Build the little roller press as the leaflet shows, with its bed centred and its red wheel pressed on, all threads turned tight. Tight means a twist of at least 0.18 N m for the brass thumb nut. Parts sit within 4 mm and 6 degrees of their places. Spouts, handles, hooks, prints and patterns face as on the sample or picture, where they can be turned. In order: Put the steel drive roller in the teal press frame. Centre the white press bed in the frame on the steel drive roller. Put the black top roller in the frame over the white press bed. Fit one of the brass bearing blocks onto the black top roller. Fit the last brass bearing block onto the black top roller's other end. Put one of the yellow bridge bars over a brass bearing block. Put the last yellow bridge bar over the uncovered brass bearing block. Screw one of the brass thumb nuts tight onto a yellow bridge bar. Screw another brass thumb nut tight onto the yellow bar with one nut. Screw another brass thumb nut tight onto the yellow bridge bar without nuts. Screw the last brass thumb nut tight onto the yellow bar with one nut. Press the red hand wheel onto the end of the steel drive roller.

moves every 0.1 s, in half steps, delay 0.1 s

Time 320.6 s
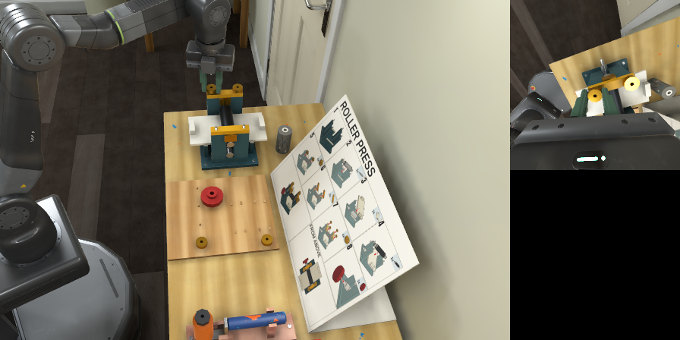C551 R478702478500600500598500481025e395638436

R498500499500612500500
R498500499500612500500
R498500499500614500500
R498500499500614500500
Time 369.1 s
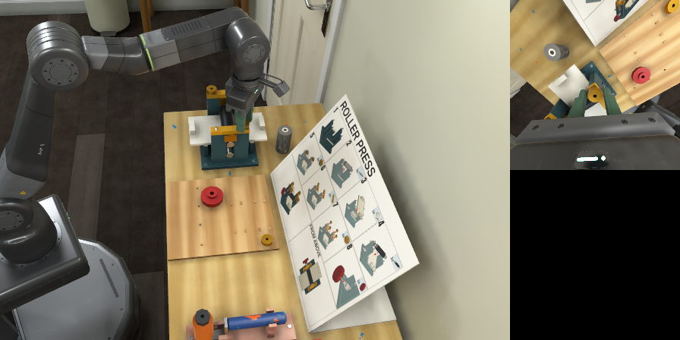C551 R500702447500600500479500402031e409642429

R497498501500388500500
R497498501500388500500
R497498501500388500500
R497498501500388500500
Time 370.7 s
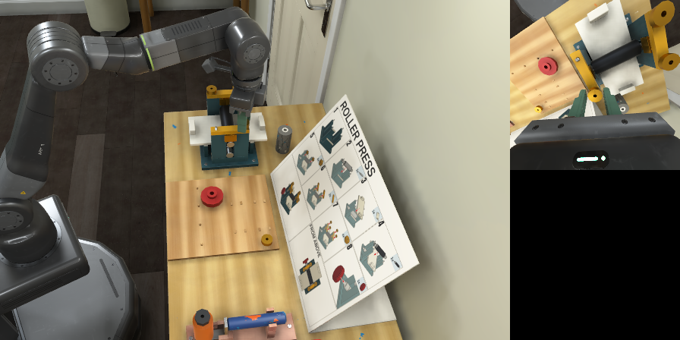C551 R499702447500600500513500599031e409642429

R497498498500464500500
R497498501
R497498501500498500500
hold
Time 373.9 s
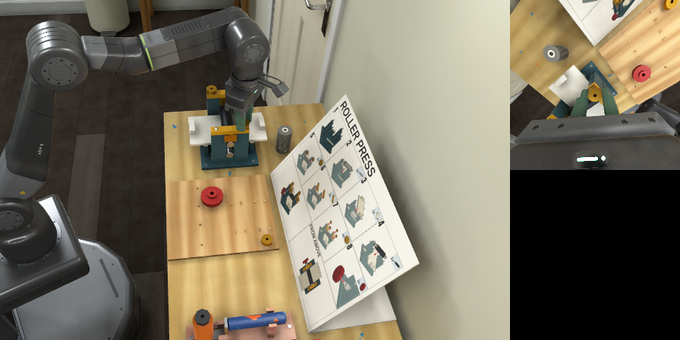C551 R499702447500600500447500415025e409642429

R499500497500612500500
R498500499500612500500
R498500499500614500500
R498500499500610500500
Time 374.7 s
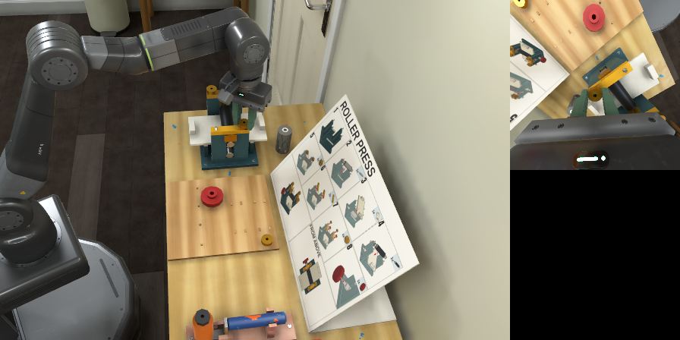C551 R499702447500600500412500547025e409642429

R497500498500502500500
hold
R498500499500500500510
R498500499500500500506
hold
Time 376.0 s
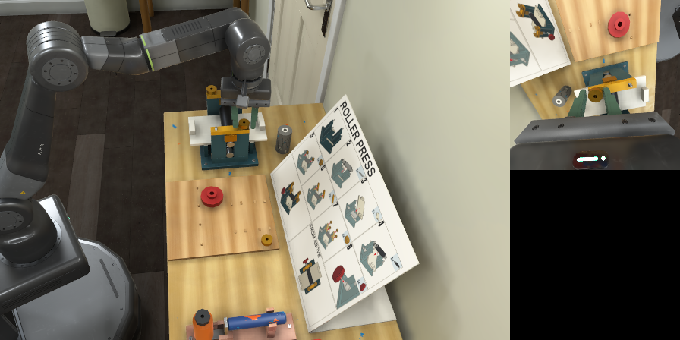C551 R499702447500600500401500489031e409642429

R497498501500388500500
R499498502500386500500
R500498500500386500500
R498500499500388500500
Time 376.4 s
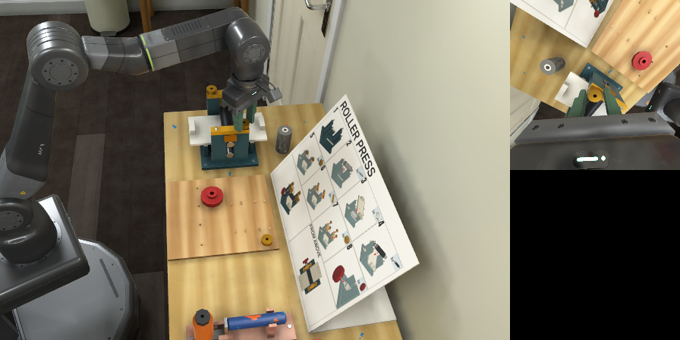C551 R500702447500600500450500413031e409642429

R498498499500388500500
R497498501500388500500
R497498501500388500500
R497498501500388500500
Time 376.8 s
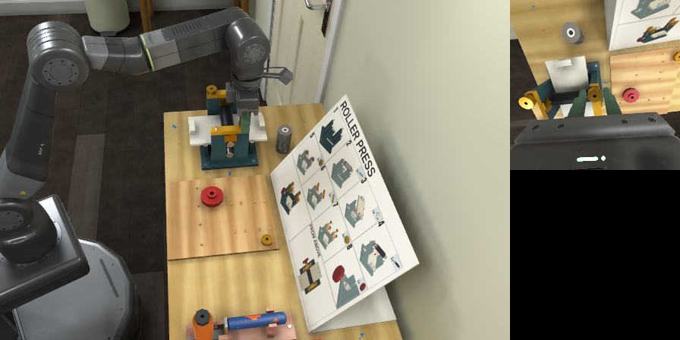C551 R499702447500600500521500402031e409642429

R497498501500388500500
R497500501500388500500
R497500501500388500500
R498498499500388500500
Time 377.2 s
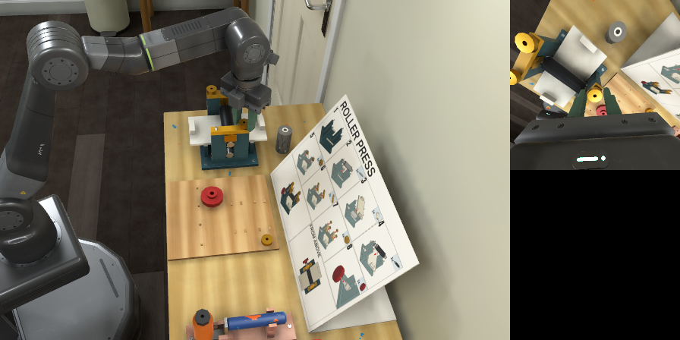C551 R499703447500600500586500449031e409642429

R498498499500388500500
R498498499500388500500
R497498501500388500500
R497498501500388500500
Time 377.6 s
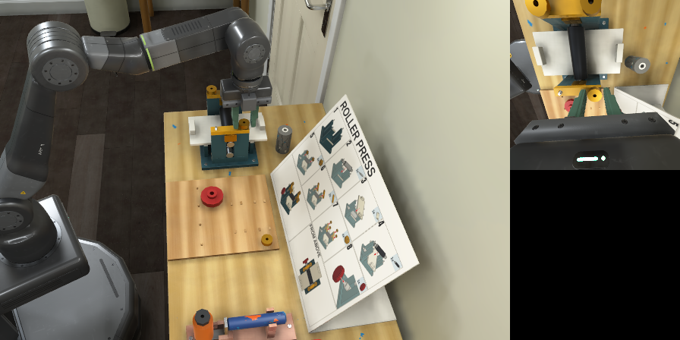C551 R499702447500600500595500530031e409642429

R498498499500388500500
R497498498500386500500
R497500498500386500500
R498498499500392500500
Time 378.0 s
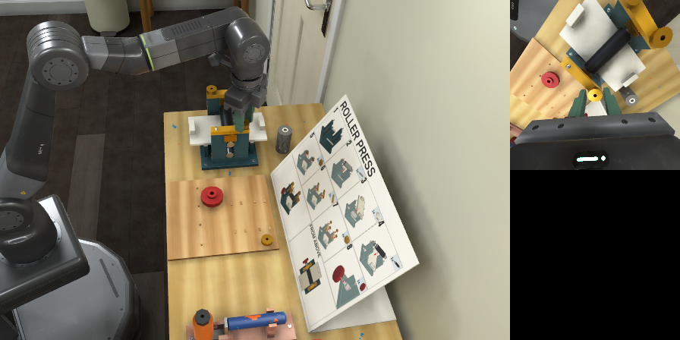C551 R499702447500600499532501595031e409642429

R498498499502410501500
R497498501502434501500
R498500499501464498500
hold
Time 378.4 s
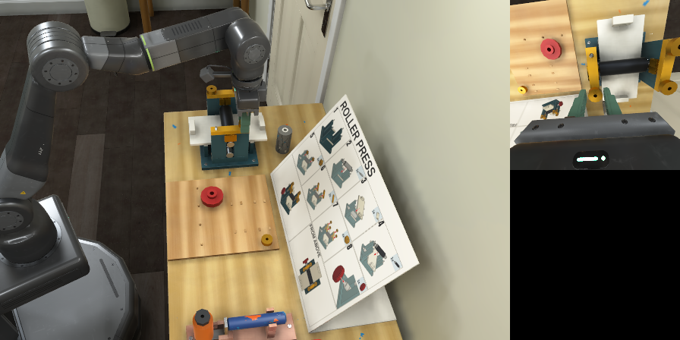C551 R499703447500600500482500598031e409642429

R498498499500498500500
hold
hold
R497498501500500500468
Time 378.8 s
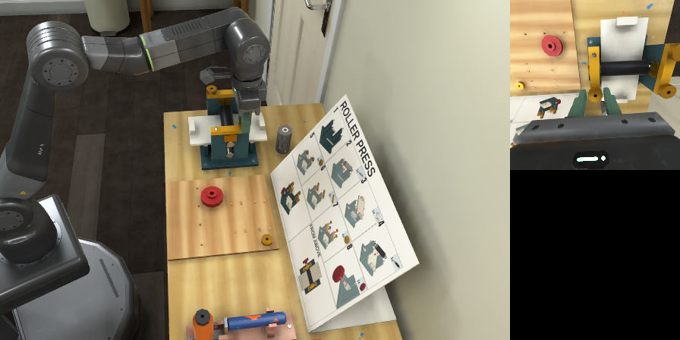C551 R499702447500600500481500598031e409642429

hold
hold
hold
R498498499500506500500
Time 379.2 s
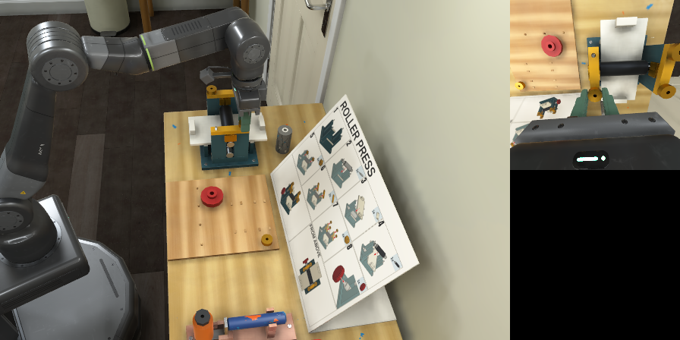C551 R499702447500600500481500598025e409642429

R498498499500526500500
R498498499500550500500
R498498499500578500500
R498498499500600500500
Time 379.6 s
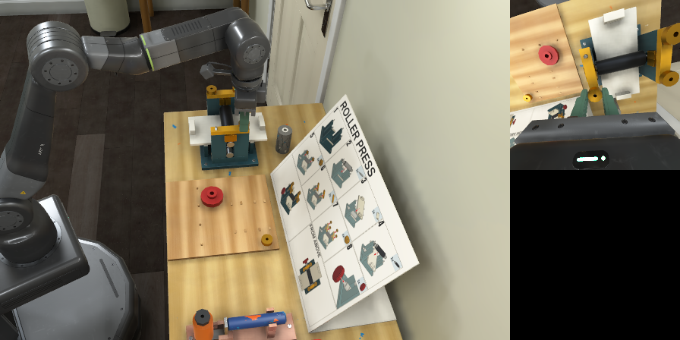C551 R499702447500600500507500600025e409642429

R498498499498610499500
R498498499498612499500
R498498499500612500500
R498498499500612500500
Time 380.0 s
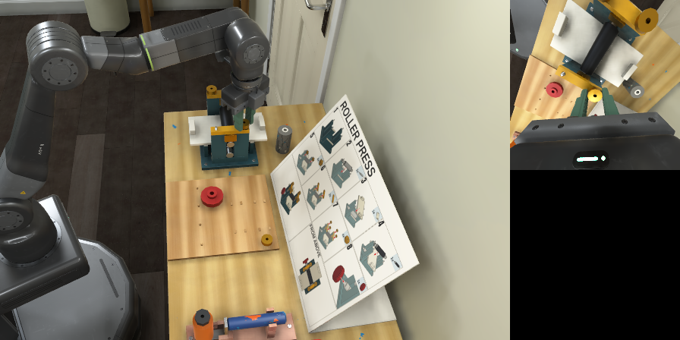C551 R499702447500600500577500564025e409642429

R498498499500612500500
R498498499500612500500
R498498499500612500500
R498498499500614500500
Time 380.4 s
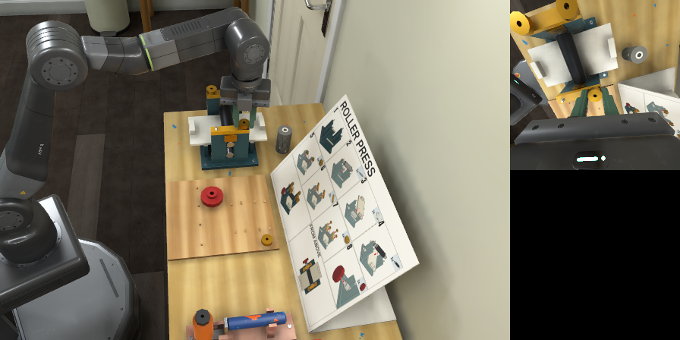C551 R499702447500600500597500476025e408642429

R498498499499614502500
R498498499499612502500
R498498499500612500500
R498498499500612500500
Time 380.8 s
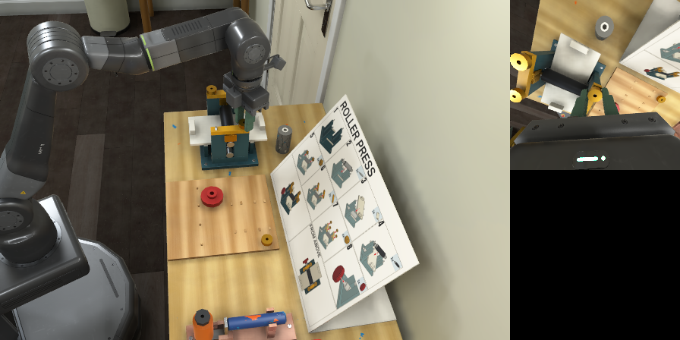C551 R499703447500600500547500411025e409642429

R498498499500612500500
R498498499500612500500
R498498499500612500500
R499498497500612500500
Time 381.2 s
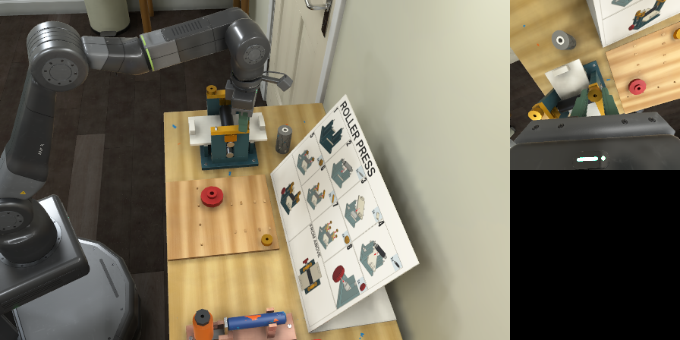C551 R499703447500600500466500406025e409642429

R498498499500612500500
R498498499498614499500
R498498499500614500500
R498498499500612500500
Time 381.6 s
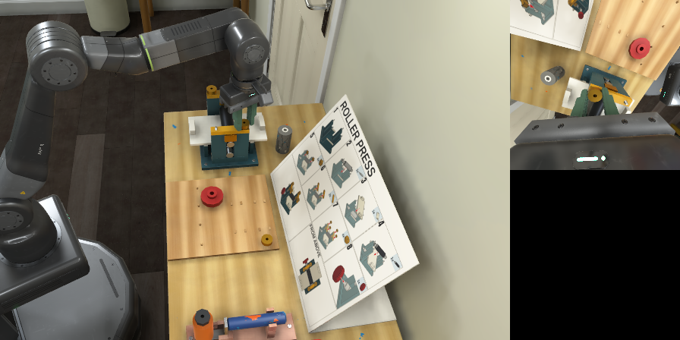C551 R499703447500600500412500453025e409642429

R498498499500612500500
R498498499499608502500
R498498499499590502500
R498498499500566500500
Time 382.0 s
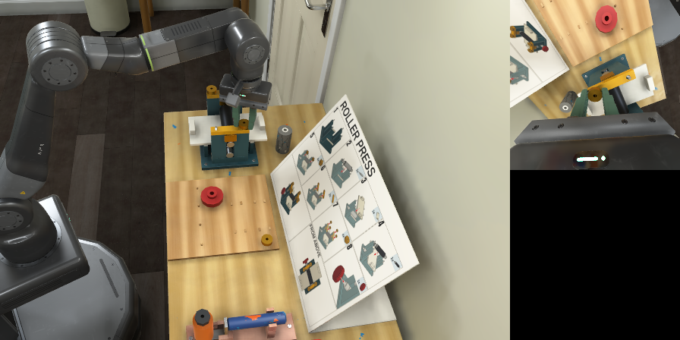C551 R499703447500600500405500531025e409642429

R498498499500538500500
hold
hold
hold
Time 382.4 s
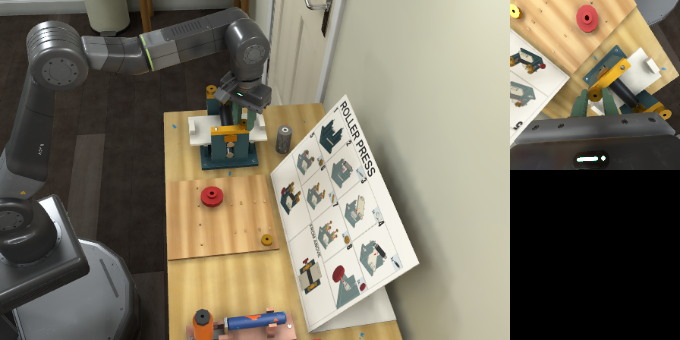C551 R499703447500600500415500552025e409642429

R498498499500500500510
R498498499500500500506
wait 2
R498500499500486500500
R498500499500462500500
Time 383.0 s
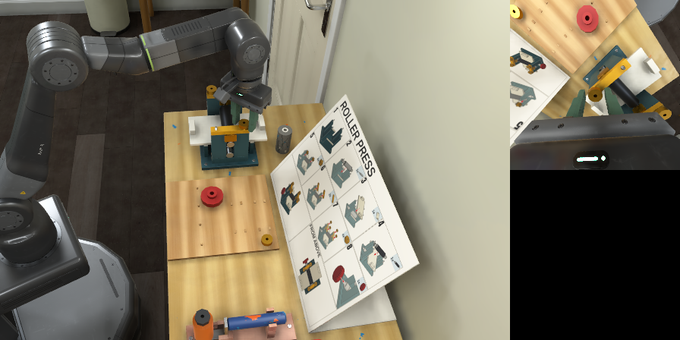C551 R499703447500600500415500552035e409642429

R498498499500434500500
R497498501500410500500
R497498501500394500500
R498498499500388500500
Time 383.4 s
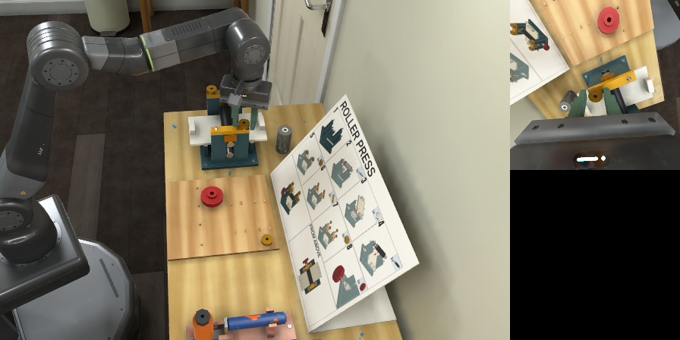C551 R499703447500600500400500510031e409642429

R498498499500388500500
R500498500500388500500
R499500502502388501500
R497500501502388501500
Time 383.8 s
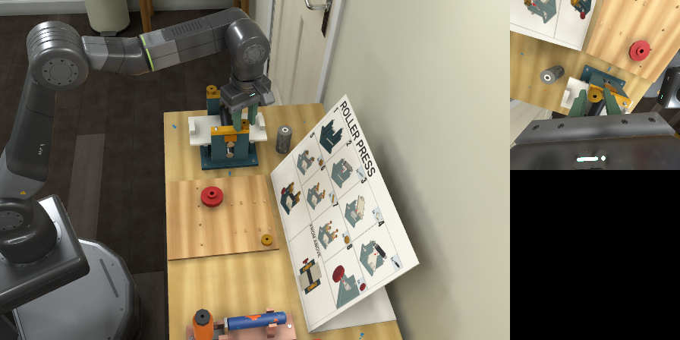C551 R500703447500600500426500433031e409642429

R498498499500388500500
R497498501500388500500
R497498501500386500500
R497498501500386500500
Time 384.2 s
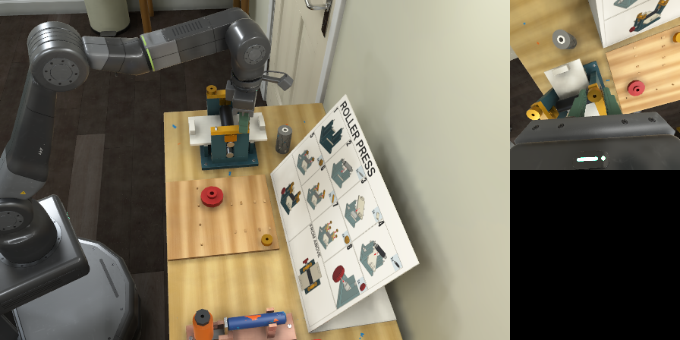C551 R499703447500600500500500400031e409643429

R498498499501388498500
R497498501500388500500
R497498501500388500500
R497500501500388500500
